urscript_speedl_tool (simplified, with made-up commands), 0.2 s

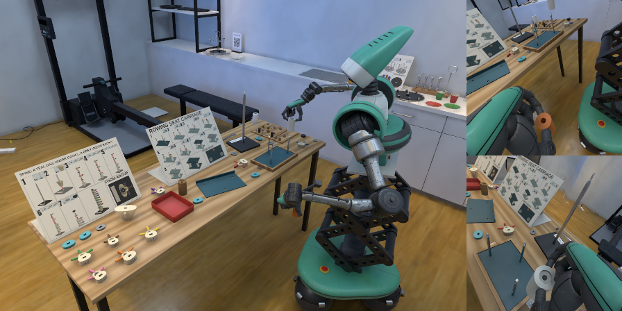R 331 743 1699, -8 95 -30, -97 -2 23, 21, tips 17 21 107, 17 71 108, 7 45 63, -10 43 56, -22 42 51. L 265 863 1067, 33 94 11, 30 0 -95, 12, tips 17 -28 107, 17 -64 109, 6 -45 63, -10 -43 56, -22 -42 51. Base. Camera 940, 0 49 87, 100 -1 0

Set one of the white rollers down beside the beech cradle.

right: speedl(in_tool([-0.195, 0.041, 0.173, -0.22, -0.03, 0.65]), a=5)
right: rq_move(238)
right: set_thumb([0.000, 0.000, 0.000])
right: set_index([0.000, 0.000, 0.000])
right: set_middle([0.000, 0.000, 0.000])
right: set_ring([0.000, 0.000, 0.000])
right: set_little([0.000, 0.000, 0.000])
left: speedl(in_tool([0.000, 0.000, 0.000, 0.00, 0.00, 0.00]), a=5)
left: rq_move(255)
left: set_thumb([0.000, 0.000, 0.000])
left: set_index([0.000, 0.000, 0.000])
left: set_middle([0.000, 0.000, 0.000])
left: set_ring([0.000, 0.000, 0.000])
left: set_little([0.000, 0.000, 0.000])
set_base([0.000, 0.000, 0.00])
